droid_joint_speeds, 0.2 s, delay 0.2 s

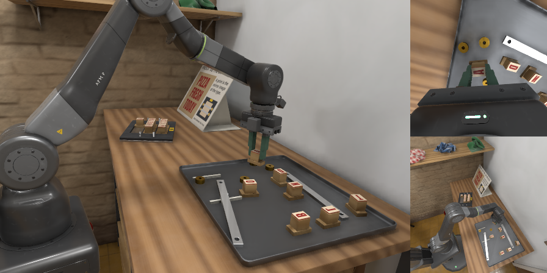R joints 2 44 67 0 69 164, 640 -89 65, 0 0 -100, 24 -97 0, 29. Torso joints 444. Base. Camera 78 -677 365, 51 80 -31, 85 -52 5

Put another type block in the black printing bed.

[-0.34, -0.17, 0.26, -0.03, -0.12, -0.82, 0.83, 0.000, 0.000, 0.000, 0.00]
